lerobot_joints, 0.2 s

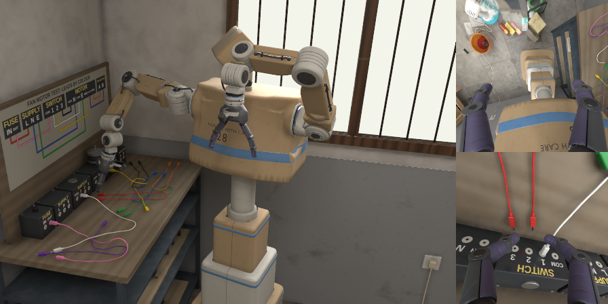R joints 69 111 -117 111 -33 -22 54, 122 -638 70, 13 -26 -96, 88 47 0, 40, tips 0 -28 146, 0 28 146. L joints 141 5 -92 98 -84 51 -84, 276 69 452, 0 0 -100, 0 -100 0, 126, tips 0 75 146, 0 -74 147. Torso joints 632. Base. Camera 1459 610 981, -84 -39 -38, -44 90 3
{"right_j1.pos": 68.8, "right_j2.pos": 110.9, "right_j3.pos": -117.0, "right_j4.pos": 110.9, "right_j5.pos": -33.1, "right_j6.pos": -22.4, "right_j7.pos": 54.2, "right_grip.pos": 32, "right_thumb_x.pos": 0.0, "right_thumb_y.pos": -28.5, "right_thumb_z.pos": 145.8, "right_index_x.pos": 0.0, "right_index_y.pos": 27.9, "right_index_z.pos": 146.3, "left_j1.pos": 141.5, "left_j2.pos": 4.9, "left_j3.pos": -91.6, "left_j4.pos": 98.4, "left_j5.pos": -83.9, "left_j6.pos": 51.0, "left_j7.pos": -84.3, "left_grip.pos": 100, "left_thumb_x.pos": 0.0, "left_thumb_y.pos": 74.6, "left_thumb_z.pos": 146.0, "left_index_x.pos": 0.0, "left_index_y.pos": -74.0, "left_index_z.pos": 146.6, "t1.pos": 632.1, "forward.pos": 0.0, "left.pos": 0.0, "turn_left.pos": 0.0}

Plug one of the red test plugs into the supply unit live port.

{"right_j1.pos": 68.8, "right_j2.pos": 110.1, "right_j3.pos": -117.9, "right_j4.pos": 110.4, "right_j5.pos": -32.1, "right_j6.pos": -22.5, "right_j7.pos": 54.3, "right_grip.pos": 31, "right_thumb_x.pos": 0.0, "right_thumb_y.pos": -28.5, "right_thumb_z.pos": 145.7, "right_index_x.pos": 0.0, "right_index_y.pos": 28.3, "right_index_z.pos": 146.1, "left_j1.pos": 141.5, "left_j2.pos": 5.0, "left_j3.pos": -91.5, "left_j4.pos": 98.6, "left_j5.pos": -84.0, "left_j6.pos": 51.0, "left_j7.pos": -84.2, "left_grip.pos": 100, "left_thumb_x.pos": 0.0, "left_thumb_y.pos": 74.6, "left_thumb_z.pos": 146.0, "left_index_x.pos": 0.0, "left_index_y.pos": -74.0, "left_index_z.pos": 146.6, "t1.pos": 632.2, "forward.pos": 0.0, "left.pos": 0.0, "turn_left.pos": 0.0}
